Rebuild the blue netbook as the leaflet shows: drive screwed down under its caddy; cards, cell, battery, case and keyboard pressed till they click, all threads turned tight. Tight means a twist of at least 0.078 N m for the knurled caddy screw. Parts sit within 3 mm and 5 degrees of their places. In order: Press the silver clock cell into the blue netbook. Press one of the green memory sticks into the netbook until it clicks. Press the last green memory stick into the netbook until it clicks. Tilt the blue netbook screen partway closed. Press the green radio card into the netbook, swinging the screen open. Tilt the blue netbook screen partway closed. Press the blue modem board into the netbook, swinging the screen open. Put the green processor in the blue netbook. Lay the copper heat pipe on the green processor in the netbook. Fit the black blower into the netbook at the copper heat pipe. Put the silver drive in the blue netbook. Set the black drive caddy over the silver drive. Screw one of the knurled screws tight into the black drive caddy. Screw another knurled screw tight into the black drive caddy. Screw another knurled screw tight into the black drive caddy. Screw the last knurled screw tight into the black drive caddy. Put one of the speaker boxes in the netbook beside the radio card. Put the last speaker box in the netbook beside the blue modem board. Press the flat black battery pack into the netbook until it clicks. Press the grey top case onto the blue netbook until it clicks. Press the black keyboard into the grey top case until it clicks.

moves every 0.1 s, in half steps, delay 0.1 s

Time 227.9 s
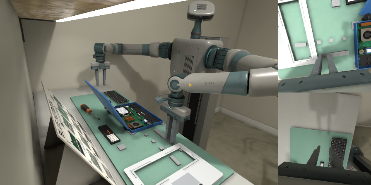C520 R434594533500600500584500554038e457532614 L542611402500600500444500583020e615525362

hold
hold
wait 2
L503476501e496484501
L499452504500494500500e492472503
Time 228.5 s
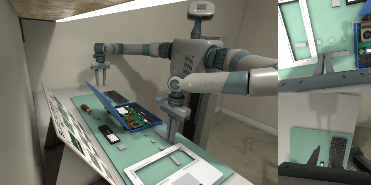C520 R434594533500600500584500554038e457532614 L542611401500600500444500583008e615525362

L485432522500466500500
L469430543500434500500
L452446562500408500500
L446466570499394498500
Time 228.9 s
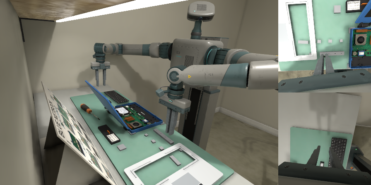C520 R434594533500600500584500554038e457533614 L540601404499600500431500572008e612520362

L444484575500388500500e400488517
L444494575500386500500e399492521
L444498575501386502500e399494527
L442500576501384502500e401498531
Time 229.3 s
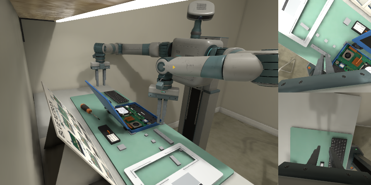C520 R433594533500600500584500554038e457532614 L530597417500600499401500515008e596517365

L441498578501382502500e402498535
L441498578501380502500e403500539
L441498578502380499500e402502546
L441498578502378499500e405502549
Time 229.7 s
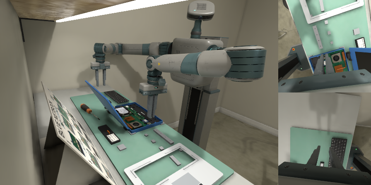C520 R433594533500600500584500554038e457532614 L519597430500600499415500448008e578516371

L441498580500376500500e408498552
L440498581501374502500e410498557
L440498581501374502500
L438498582501372502500
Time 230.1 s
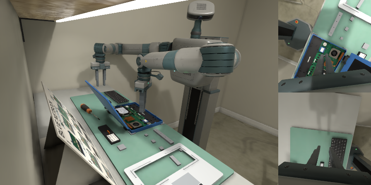C520 R433594533500600500584500554038e457532614 L508597444501600500472500404008e562516380

L438500583501370502500
L437498584501370502500
L437498584501368502500e423500576
L437498584501368502500e425496582
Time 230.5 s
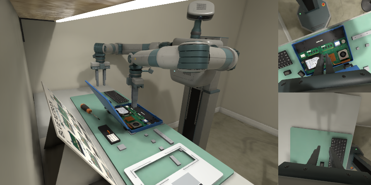C520 R433594533500600500584500554038e457532614 L497597458501600500547500412008e547516391

L437500584501368502500e431494582
L437506584501370502500
L438514583501372502500
L448528569501392502500
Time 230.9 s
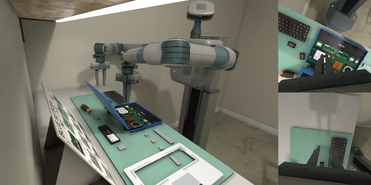C520 R433594533500600500584500554038e457532614 L485598473501600500596499472008e535515405

L461538552501418502500
L478532529501452502500
L491518512
hold
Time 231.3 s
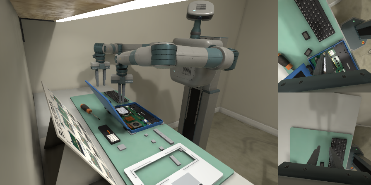C520 R433594533500600500584500554038e457532614 L477603483501600500597499525008e527519416

hold
hold
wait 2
L504498499500498500500
L506498498
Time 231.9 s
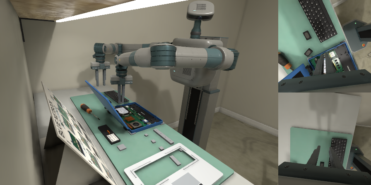C520 R433594533500600500584500554038e457532614 L477604483500600500596500528008e527520416

hold
hold
hold
L502508499498494501500
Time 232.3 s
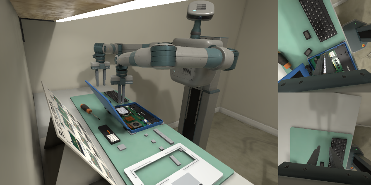C520 R433594533500600500584500554038e457532614 L477604483500600500596500529008e527520416

L502516499498488501500
L502522499500488500500
L502520499501500502500
L502514499501544502500e500508500
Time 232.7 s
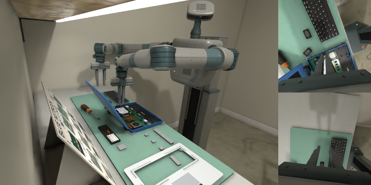C520 R433594533500600500584500554038e457532614 L477607483500600500594500534008e527522416

L502506499501590502500e500504500
L502500499500624500500
L504500499500638500500
L504500499500640500500e496506506
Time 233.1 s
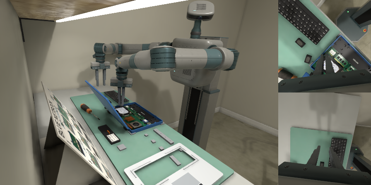C520 R433594533500600500584500554038e457532614 L477608483500600500598500482008e527522416

L502500499500640500500
L502500499500640500500
L502500499500642500500
L502500499498642501500
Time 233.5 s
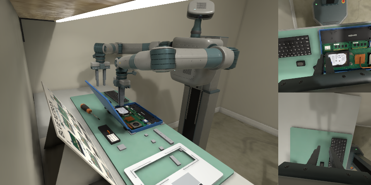C520 R434594533500600500584500554038e457531614 L477608483500600500552500415008e527523416

L502500499498642501500
L502500499500640500500e497500503
L502500499500640500500
L503500501500640500500
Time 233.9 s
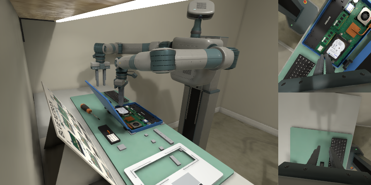C520 R433594533500600500584500554038e457531614 L477608483500600500470500405008e527524416

L503500501500642500500e498504501
L503500501500642500500
L503500501501642502500
L503500501501640502500e498504501
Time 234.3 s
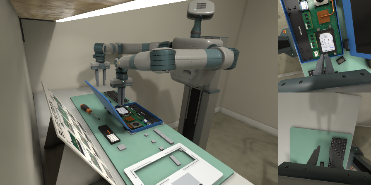C520 R433594533500600500584500554038e457532614 L477608483500600500409500459008e527524416

L503500501500640500500
L503500501500642500500
L503500501500642500500e498504501
L504500501500642500500
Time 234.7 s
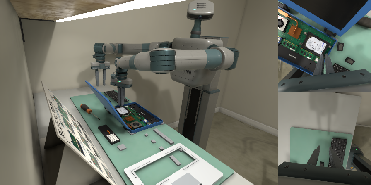C520 R433594533500600500584500554038e457532614 L477608483500600499409500542008e527524416

L504500501500640500500
L504500501500640500500e499504498
L504500501502642499500
L504500501502642499500e498502501
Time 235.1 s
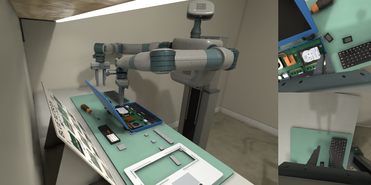C520 R433594533500600500584500554038e457532614 L477609483500600499471500596008e527525416

L504500501500642500500
L504500501500640500500
L504500501500634500500e498504501
L504500501500594500500
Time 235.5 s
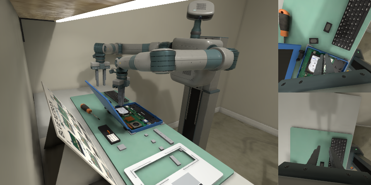C520 R433594533500600500584500554038e457532614 L477609483499600500552500585008e527525416

L504500501500550500500
hold
hold
hold
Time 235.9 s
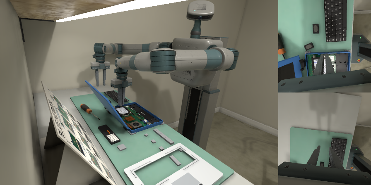C520 R433594533500600500584500554038e457532614 L477609483499600500577501564008e527525416

L504498499499452498510
L504496499499404498505e497502503
L504496499500368500500
L504496501500360500500e498498501
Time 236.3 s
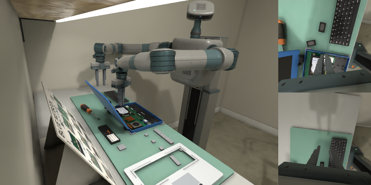C520 R433594533500600500584500554038e457532614 L477609483500600500551500586008e527525416

L504496501500358500500
L502496499500358500500e497498503
L502498499500358500500
Re499504496 L502498499500358500500e499498503
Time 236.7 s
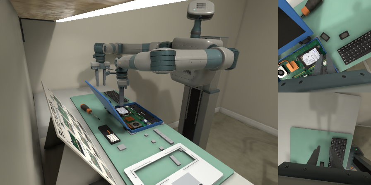C520 R434594533500600500584500554038e457532614 L477608483500600500469500595013e527524416

L502498499500358500500
L502498499500358500500
Re499504496 L502498499500358500500e497498503
L502498499500358500500
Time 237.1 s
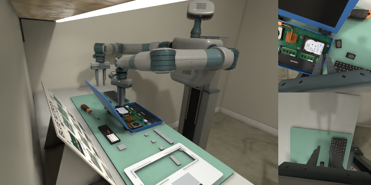C520 R433594533500600500584500554038e457532614 L477608483500600500408500539013e527524416

L502498499498358501500
L504498501498358501500e498500505
L504498501500358500500
Re499504496 L504498499500358500500e499498503
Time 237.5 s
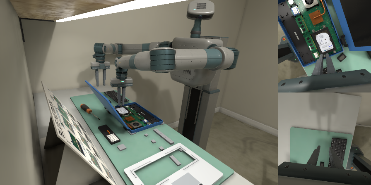C520 R433594533500600500584500554038e457532614 L477608483500600500410500457013e527524416

L502498499500358500500
L502498499500358500500
L503498501500358500500e498500505
L502498499500358500500
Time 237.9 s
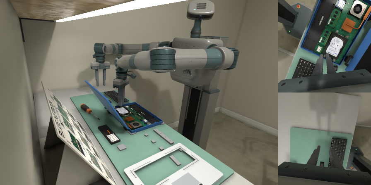C520 R433594533500600500584500554038e457533614 L477608483500600500473500404013e527523416

L502498499500358500500e498494505
Re498498494 L502500499500358500500
L504504499501358502500
L504504499501358502500
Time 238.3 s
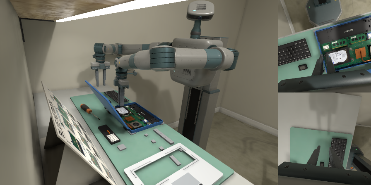C520 R433594533500600500584500554038e457533614 L477608483500600500555499417013e527522417

L504504499500364500500
L502500499500434500500
L503498501500526500487
L501498497501600502500e499502503
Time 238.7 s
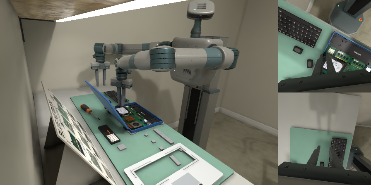C520 R433594533500600500584500554038e457533614 L477609483500600500593500464012e527523417

Re497496499 L502498499500634500500
L502498499500642500500
L502498499500642500500e500504500
Re499500498 L502498499500642500500
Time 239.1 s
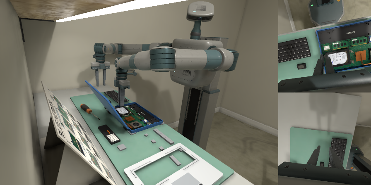C520 R433594533500600500584500554038e457532614 L477609483500600500543500410008e527523417

L502498499501642502500
L502498499501642502500
L502498499500642500500e500506500
L503498501500642500500
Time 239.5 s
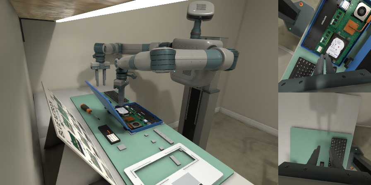C520 R433594533500600500584500554038e457532614 L477609483500600500460500408008e527524416

L503498501500642500500e498498505
L503498501500642500500
L503498501500642500500
L503498501500642500500e500506500
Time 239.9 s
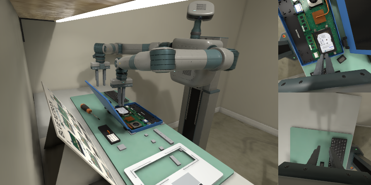C520 R433594533500600500584500554038e457532614 L477609483500600500405500469008e527524416

L503498501500642500500
L503498501502642499500e498504501
L503498501502642499500
L504498501502642499500
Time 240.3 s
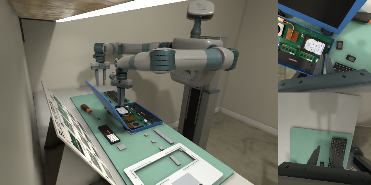C520 R433594533500600500584500554038e457531614 L477609483500600499414501552008e527524416

L504498501500642500500e499504498
L504498501500642500500
L504498501500642500500e498500501
L504498501502642499500
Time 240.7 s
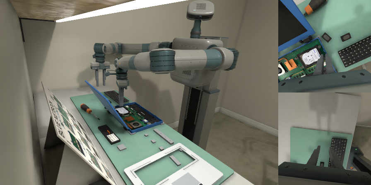C520 R433594533500600500584500554038e457531614 L477609483500600499483501598008e527525416

L504498501502642499500
L504498501502642499500e498504501
L504498501500612500500
L504498499500566500500
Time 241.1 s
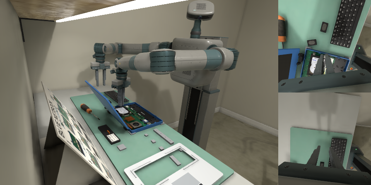C520 R433594533500600500584500554038e457531614 L477609483500600500562500578008e527525416

hold
L504498499500508500500
hold
hold
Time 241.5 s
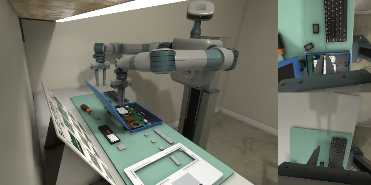C520 R433594533500600500584500554038e457532614 L477609483500600500576500565008e527525416

L504496499500492500510
L504494499500452500505
L504490499500406500500e499498503
L501492497500374500500e499494503
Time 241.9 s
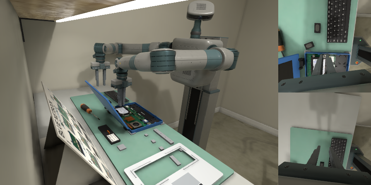C520 R434594533500600500584500554038e457532614 L477609483500600500566500575013e527525416

L502494499500362500500e499494503
L503498501500358500500
L503498501500358500500
L503498501500358500500e498498505
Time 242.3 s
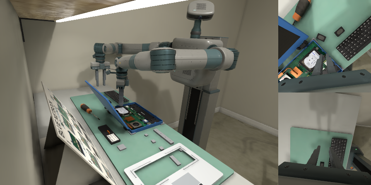C520 R433594533500600500584500554038e457532614 L477608483500600500490500599013e527524416

L504498499500358500500
L504498499500358500500
L502498499500358500500
L502498499500358500500e499500503
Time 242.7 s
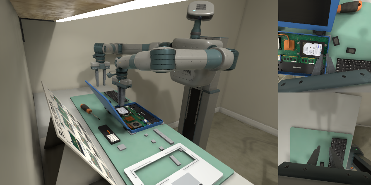C520 R433594533500600500584500554038e457532614 L477608483500600500418500558013e527523416

L502498499500358500500
L502498499500358500500
L504498501500358500500e499498503
L504498501500358500500
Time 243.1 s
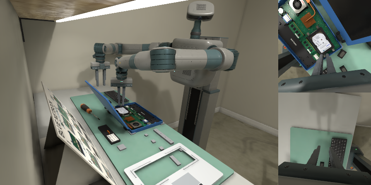C520 R433594533500600500584500554038e457532614 L477608483500600500403500477013e527523416

L504498499500358500500
L503498501500358500500e499498503
L502498499500358500500
L502498499500358500500
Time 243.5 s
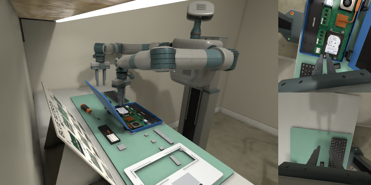C520 R433594533500600500584500554038e457532614 L477608483500600500454500411013e527523416

L502498499500358500500e499500503
L502498499500358500500
L502500499500358500500e498496505
L504504501500358500500
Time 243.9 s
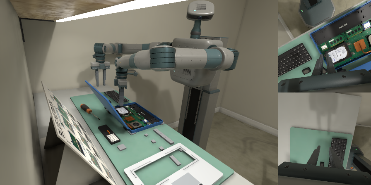C520 R433594533500600500584500554038e457532614 L477608483500600500536500407013e527522417

L504504499500358500500
L504502499501364502500e500500500
L502500499501434502500
L502498499501526502487
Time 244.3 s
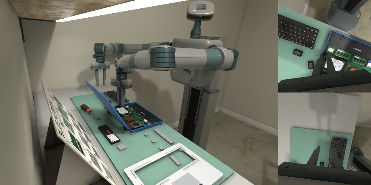C520 R433594533500600500584500554038e457532614 L477609483500600500593500463013e527522417

L501498497500600500500e500504500
L502498499500634500500
L502498499500642500500
L502498499500644500500e499506503
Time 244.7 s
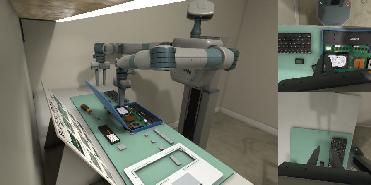C520 R433594533500600500584500554038e457532614 L477609483500600500561500421008e527522417

L502498499500642500500
L502498499500642500500
L502498499500642500500e499502503
L502498499501642502500
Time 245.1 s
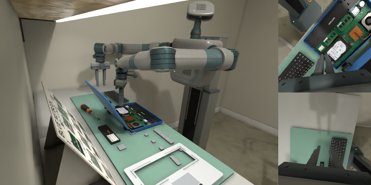C520 R433594533500600500584500554038e457532614 L477609483501600500480500402008e527523416

L502498499501642502500
L503498501501642502500e500504500
L503498501500642500500
L503498501500642500500
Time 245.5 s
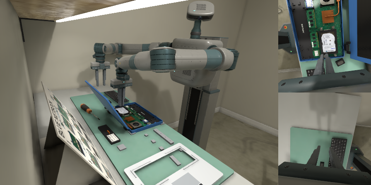C520 R433594533500600500584500554038e457532614 L477609483500600500413500450008e527523416

L503498501500642500500e499502503
L503498501500642500500
L503498501500642500500
L503498501500642500500e500508500
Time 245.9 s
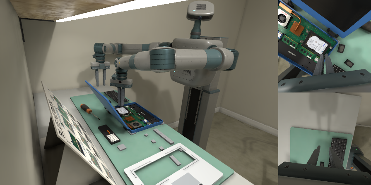C520 R433594533500600500584500554038e457532614 L477609483500600499405500533008e527523416

L503498501502642499500
L504498501502642499500e500504500
L504498501502642499500
L504498501502642499500
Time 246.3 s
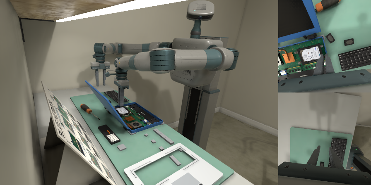C520 R433594533500600500584500554038e457532614 L477609483500600500462501593008e527524416

L504498501500642500500e502504499
L504498501500642500500
L504498501500642500500e499500503
L504498499500612500500
